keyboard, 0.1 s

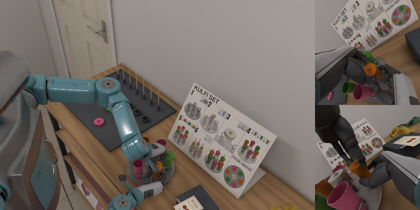R 0 1016 718, 11 34 93, 99 0 -12, 16, tips 16 26 124, 16 68 125, 7 45 63. L 3 965 721, 0 100 0, -57 0 -82, 45, tips 15 -17 125, 21 -76 126, 4 -77 125. Base. Camera 1083, 0 67 74, 100 -1 0

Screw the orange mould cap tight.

R> x15 L> d1 e8 x15 thumb 0 -4 -1 index 0 3 -1 middle -1 2 -1
